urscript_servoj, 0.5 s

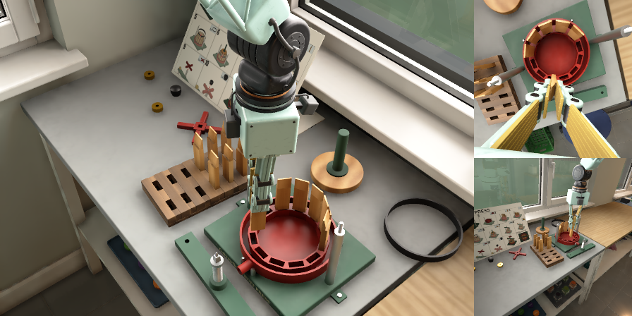R joints -5 37 110 2 33 33, 745 64 169, -1 2 -100, -49 -87 -1, 10. Torso joints 158. Base. Camera 319 -409 906, 44 55 -71, 78 -63 -1
servoj([-0.0805, 0.6466, 1.9212, 0.0313, 0.5806, 0.5715])
rq_move(241)
set_torso([0.158])
set_base([0.000, 0.000, 0.0000])

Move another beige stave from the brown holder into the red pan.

servoj([0.0408, 0.7135, 1.8097, -0.0041, 0.6233, 0.0128])
rq_move(255)
